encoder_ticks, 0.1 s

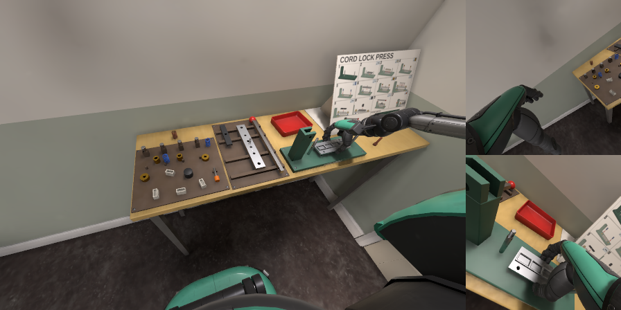R joints 52 101 -71 100 90 -26 4, 436 -536 34, -1 -2 -100, 100 -3 -1, 46, tips 14 16 124, 23 76 125, 6 77 125, -10 42 56, -22 41 51. L joints 94 101 -41 129 101 -91 32, 352 349 370, 0 0 -100, -100 0 0, 96, tips 15 12 123, 21 -106 124, 4 -106 125, -13 -107 122, -28 -104 102. Torso joints 221. Base. Head -18 42. Camera 144 -26 480, 60 -23 -77, -31 -95 5
2645,3198,1243,3188,3071,1749,2096,46,14,16,124,23,76,125,6,77,125,-10,42,56,-22,41,51,3118,3194,1581,3516,3193,1007,2408,96,15,12,123,21,-106,124,4,-106,125,-13,-107,122,-28,-104,102,221,0,0,2048,1843,2527

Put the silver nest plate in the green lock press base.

2643,3197,1241,3187,3068,1752,2099,31,17,45,117,23,60,123,6,63,121,-10,43,56,-22,41,51,3118,3194,1581,3516,3193,1008,2408,96,15,12,123,21,-106,124,4,-106,125,-13,-107,122,-28,-104,102,221,0,0,2048,1843,2526
